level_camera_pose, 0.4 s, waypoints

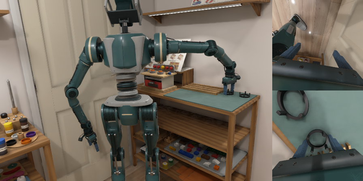R 675 505 1571, 0 100 1, -86 1 -51, 69. L -383 873 1505, 16 98 12, -62 0 79, 110. Base. Camera 1387, -2 28 96, 100 6 0
R669626643500600501414501449069 L404718626516598512438500579110 B500500500

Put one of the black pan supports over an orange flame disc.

R651604651496600506443503418059
